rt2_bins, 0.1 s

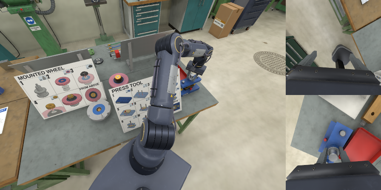R 110 -730 120, 0 0 -100, 100 8 0, 38. L 360 479 327, 0 0 -100, 42 -91 0, 110. Base. Head -52 55. Camera 16 -58 739, 36 -45 -82, -78 -62 0

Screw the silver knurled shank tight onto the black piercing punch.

0 128 128 128 128 128 128 145 128 128 128 128 128 128 0 128 128 128 128 128
